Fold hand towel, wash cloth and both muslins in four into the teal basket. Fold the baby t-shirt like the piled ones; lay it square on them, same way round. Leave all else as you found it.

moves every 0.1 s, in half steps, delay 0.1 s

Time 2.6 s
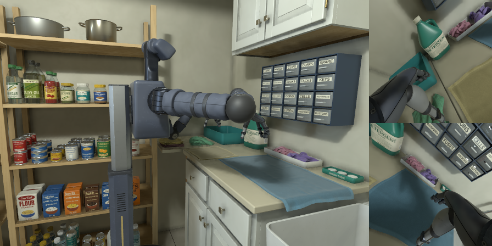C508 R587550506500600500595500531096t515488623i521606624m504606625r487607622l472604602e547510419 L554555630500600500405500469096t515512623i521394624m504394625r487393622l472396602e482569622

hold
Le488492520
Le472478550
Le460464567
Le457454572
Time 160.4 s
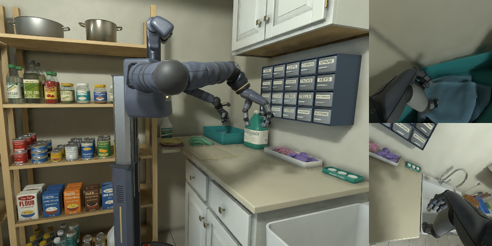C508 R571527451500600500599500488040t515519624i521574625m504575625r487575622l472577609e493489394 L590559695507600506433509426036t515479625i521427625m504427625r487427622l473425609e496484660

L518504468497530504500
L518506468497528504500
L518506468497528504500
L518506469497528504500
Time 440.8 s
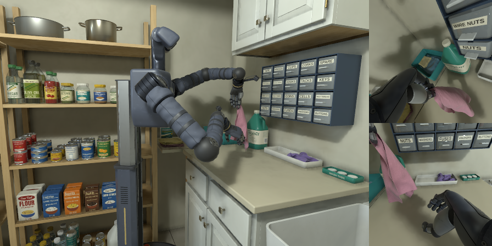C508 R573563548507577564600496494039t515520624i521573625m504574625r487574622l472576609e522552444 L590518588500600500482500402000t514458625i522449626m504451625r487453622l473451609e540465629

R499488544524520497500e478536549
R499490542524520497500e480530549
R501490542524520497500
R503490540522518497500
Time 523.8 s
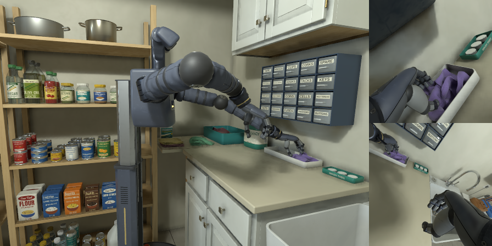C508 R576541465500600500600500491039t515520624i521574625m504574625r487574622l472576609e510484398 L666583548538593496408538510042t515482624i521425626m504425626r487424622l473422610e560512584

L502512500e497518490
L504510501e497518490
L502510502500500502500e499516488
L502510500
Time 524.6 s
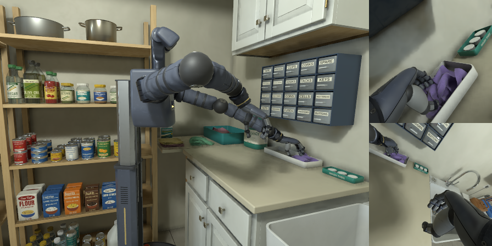C508 R576541465500600500600500491039t515520624i521574625m504574625r487574622l472576609e510484398 L667587548536593496407536510042t515482624i521425626m504425626r487424622l473422610e559517579

hold
L500502500t500495500i500505500m500505500r500505500l500503500
L498504500t500494500i500506500
L498504500t500494500i500506500m500506500r500506500l500504500
L498504502t500495500i500506500m500506500r500506500l500504500e497508506
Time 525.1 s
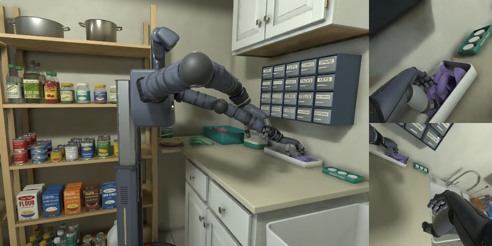C508 R576541465500600500600500491039t515520624i521574625m504574625r487574622l472576609e510484398 L666588548536593496407536510033t515478625i521429626m504429626r487428622l473425609e559518578

L498504500t500495500i500506500m500506500r500506500l500504500e497508506
L498504500t500495500i500507500m500506500r500506500l500504500
Lt500495500i500507500m500506500r500506500l500505500
Lt500495500i500507500m500506500r500506500l500505500
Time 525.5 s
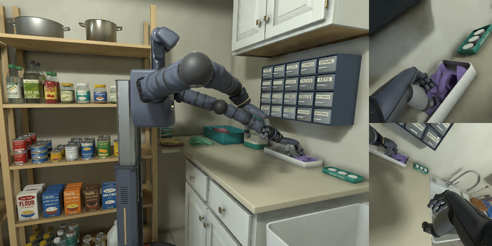C508 R576541465500600500600500491039t515520624i521574625m504574625r487574622l472576609e510484398 L666588548536593496407536510021t515472625i521436626m504436626r487436622l473430610e559519579

Lt500495500i500507500m500506500r500506500l500505500
Lt500494499i500508499m500506499r500506500l500506500
Lt500494499i500508499m500506499r500506500l500506500
Lt500494500i500508499m500506500r500506500l500506500
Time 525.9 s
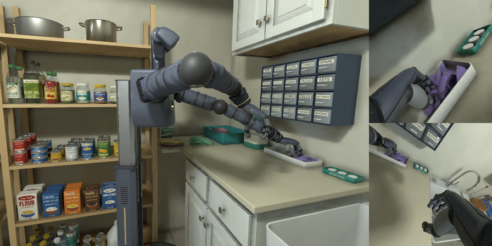C508 R576541465500600500600500491039t515520624i521574625m504574625r487574622l472576609e510484398 L666588548536593496407536510009t515468625i521444626m504443626r487443622l472437610e559519579

L500502500i500507499m500505500r501506500l500506500
Lt501494500i500507498m500506500r501506499l500506500
Lt501492499m500506499r500505499l500506500
Lt501494498m500502499l500508500
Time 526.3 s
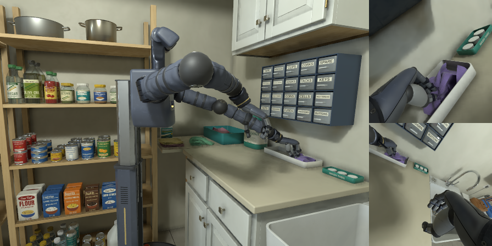C508 R576541465500600500600500491039t515520624i521574625m504574625r487574622l472576609e510484398 L666588548536593496407536510002t514466626i522449626m503449626r488451622l472444610e559519579

Lt501488496i499507497m501503498
Lt502483495i498510497m501504498
Lt503480494i498511496m501505498
L498494500
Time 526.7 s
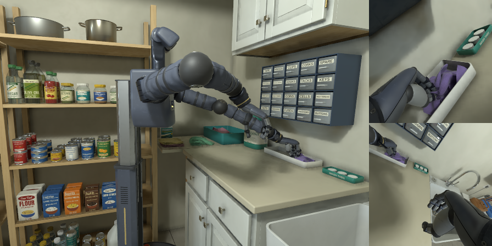C508 R576541465500600500600500491039t515520624i521574625m504574625r487574622l472576609e510484398 L666588548536593496407536510000t514464625i521449626m504450626r487453621l472451610e559519579

L496476500500500498500
L492460503499500494500
L486454504499500494500
L480456502499500494500
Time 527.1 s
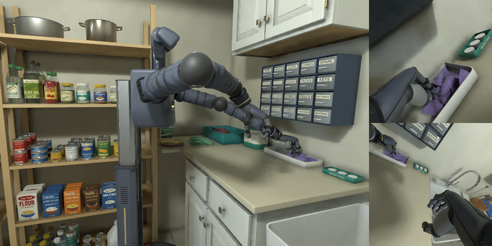C508 R577541465500600500600500491039t515520624i521574625m504574625r487574622l472576609e510484398 L665583548538592496408538510000t514463625i521450626m504450626r487453621l472451610e560515586

L472462499499498494500
L464468498499498494500
L453472498499498494500e493478553
L445474499499496494500e490478552
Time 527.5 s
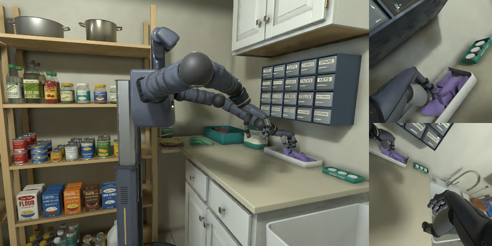C508 R576541465500600500600500491039t515520624i521574625m504574625r487574622l472576609e510484398 L658575548542591496410542509000t514463625i521450626m504450626r487453621l472451610e559509598

L439474499500496496500e488482550
L440476501500496500500e487482544
L442474503e489478540
L440474503500498504500e489476538
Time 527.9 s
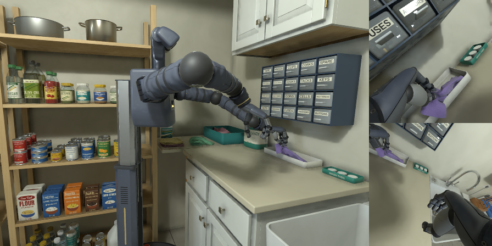C508 R576541465500600500600500491039t515520624i521574625m504574625r487574622l472576609e510483398 L646569548545589497411545506000t514463625i521450626m504450626r487453621l472451610e557505609

L438476506501496506500e487476538
L440472507499496508500e488476532
L442470507499496510500e486476532
L447466509501496510500e487470528
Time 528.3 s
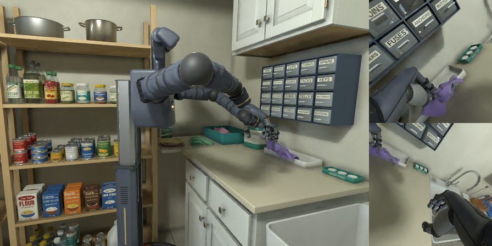C508 R577541465500600500600500491039t515520624i521574625m504574625r487574622l472576609e510484398 L632563550541591498409541503000t514463625i521450626m504450626r487453621l472451610e554500617

L447464511501496512500e487466528
Re500502500 L449462512499496512500e485466526
L451460512499496512500
L453458514502496514500
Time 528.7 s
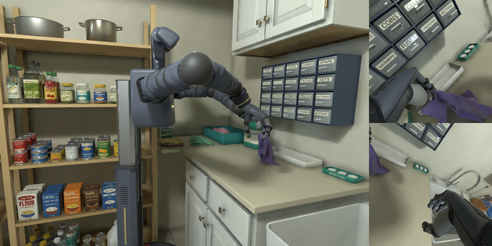C508 R576541465500600500600500491039t515520624i521574625m504574625r487574622l472576609e510484398 L621555552534594499406534500000t514463625i521450626m504450626r487453621l472451610e551494623

L455456514502496514500
L457458513499494512500
L461460513499492512500
L465458512499492510500
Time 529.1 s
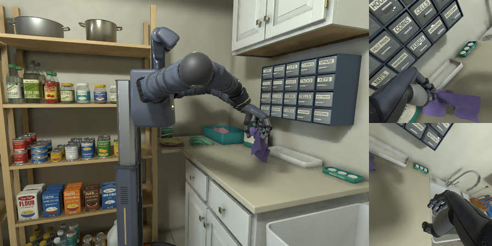C508 R576541465500600500600500491039t515520624i521574625m504574625r487574622l472576609e510484398 L611546555525597501403525497000t514463625i521450626m504450626r487453621l472451610e547488628

L467458512499492510500e487466510
L467460510499492508500e489470507
L469460510501494508500
L473462509501494508500
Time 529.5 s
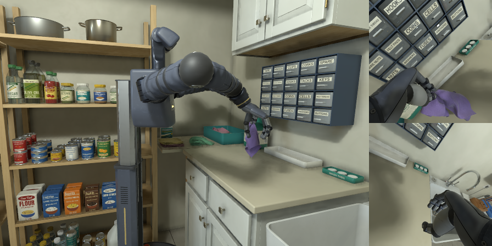C508 R576541465500600500600500491039t515520624i521574625m504574625r487574622l472576609e510484398 L603537558519598501402519491000t514463625i521450626m504450626r487453621l472451610e544482630

L477464509499492508500
L483472508499494506500
hold
hold
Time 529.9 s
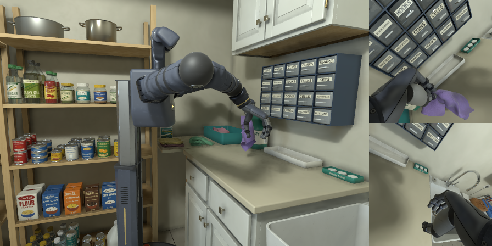C508 R576541465500600500600500491039t515520624i521574625m504574625r487574622l472576609e510484398 L599531559514599502402514487000t514463625i521450626m504450626r487453621l472451610e542478632

hold
hold
hold
hold
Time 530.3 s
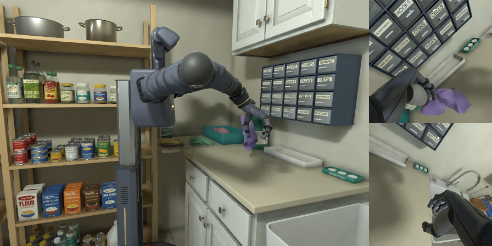C508 R576541465500600500600500491039t515520624i521574625m504574625r487574622l472576609e510484398 L599531559514599502402514487000t514463625i521450626m504450626r487453621l472451610e542478632

hold
hold
hold
hold
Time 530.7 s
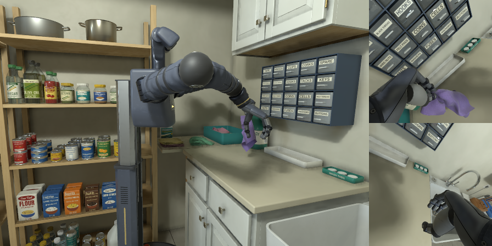C508 R576541465500600500600500491039t515520624i521574625m504574625r487574622l472576609e510484398 L599531559514599502402514487000t514463625i521450626m504450626r487453621l472451610e542478632

hold
hold
hold
hold
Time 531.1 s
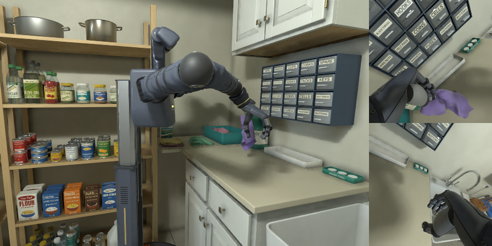C508 R576541465500600500600500491039t515520624i521574625m504574625r487574622l472576609e510484398 L599531559514599502402514487000t514463625i521450626m504450626r487453621l472451610e542478632

hold
hold
hold
hold
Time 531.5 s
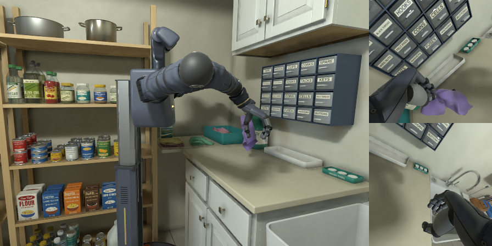C508 R576541465500600500600500491039t515520624i521574625m504574625r487574622l472576609e510484398 L599531559514599502402514487000t514463625i521450626m504450626r487453621l472451610e542478632

hold
hold
hold
hold
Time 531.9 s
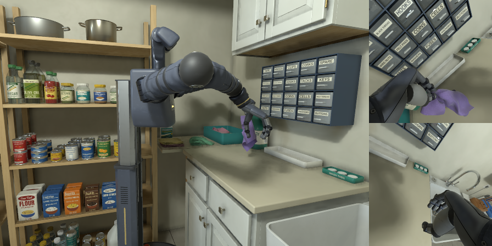C508 R576541465500600500600500491039t515520624i521574625m504574625r487574622l472576609e510484398 L599531559514599502402514487000t514463625i521450626m504450626r487453621l472451610e542478632

hold
hold
hold
hold
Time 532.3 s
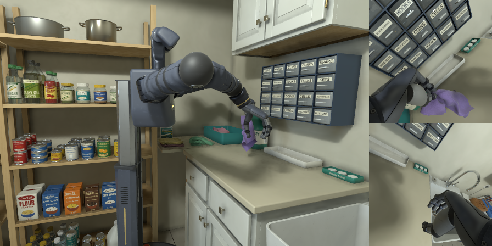C508 R576541465500600500600500491039t515520624i521574625m504574625r487574622l472576609e510484398 L599531559514599502402514487000t514463625i521450626m504450626r487453621l472451610e542478632

hold
hold
hold
hold
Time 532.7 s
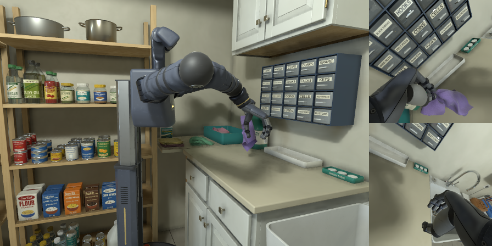C508 R576541465500600500600500491039t515520624i521574625m504574625r487574622l472576609e510484398 L599531559514599502402514487000t514463625i521450626m504450626r487453621l472451610e542478632

hold
hold
hold
hold
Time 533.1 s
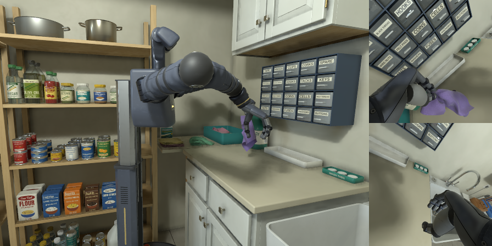C508 R576541465500600500600500491039t515520624i521574625m504574625r487574622l472576609e510484398 L599531559514599502402514487000t514463625i521450626m504450626r487453621l472451610e542478632

hold
hold
hold
hold
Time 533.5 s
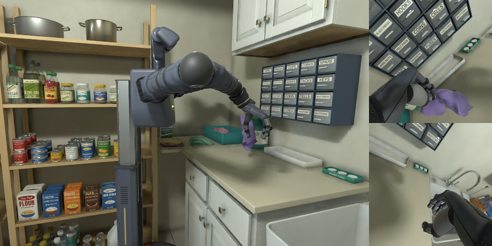C508 R576541465500600500600500491039t515520624i521574625m504574625r487574622l472576609e510484398 L599531559514599502402514487000t514463625i521450626m504450626r487453621l472451610e542478632

hold
hold
hold
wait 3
R494504513505504495500t500501500r500499500l500499500
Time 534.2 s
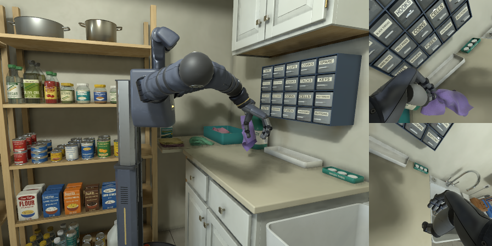C508 R576541465500600500600500491039t515520624i521574625m504574625r487574622l472576609e510484398 L599531559514599502402514487000t514463625i521450626m504450626r487453621l472451610e542478632

R489508528513506488500t500505499i500498500m500499500
R488510536516508484500t500501500i500501500m500501500
R489512538516508484500t500504500i500498500m500499500
R487512542518508484500t500498500i500500501
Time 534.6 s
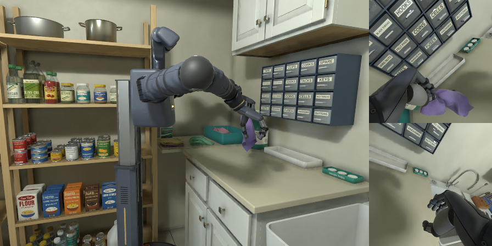C508 R575542471509599509599493486036t515523624i521573625m504574625r487573622l472575609e510486398 L599531559514599502402514487000t514463625i521450626m504450626r487453621l472451610e542478632

R489512544518510482500t500498500i500499500
R490514546520512481500
R490516550522510481500e528528517 Le500502500
R490516552522510479500
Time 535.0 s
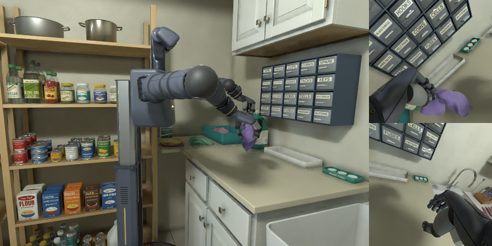C508 R573545482523595522596482476036t515521624i521572625m504573625r487573622l472575609e513492400 L599531559514599502402514487000t514463625i521450626m504450626r487453621l472451610e542478632

R493516553522512479500
R495518555522512479500
R495518555522512479500
R495518555523512477500e540560547
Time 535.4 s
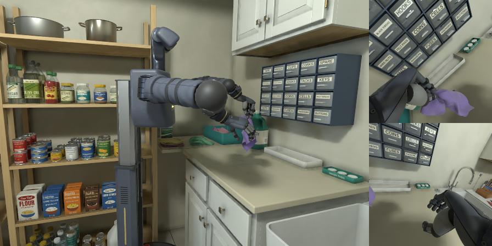C508 R572549494539586534590472465037t515521624i521572625m504573625r487573622l472575609e521501406 L599531559514599502402514487000t514463625i521450626m504450626r487453621l472451610e542478632

R495518557523512477500e539562554
R497518559523512477500e535566558
R499518559523512477500e530568563
R501518558522510479500e524566566
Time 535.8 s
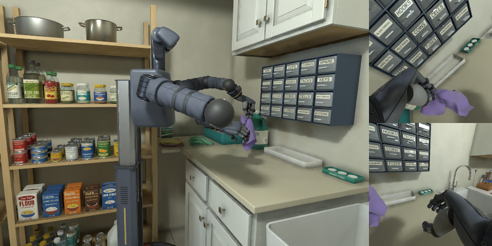C508 R572552506556571543580465452037t515521624i521572625m504573625r487573622l472575609e530515417 L599531559514599502402514487000t514463625i521450626m504450626r487453621l472451610e542478632

R505518558522510479500e512574565
R509518557522512479500e494590563
R511518557522512479500e479594561
R513516555520510479500e471590560
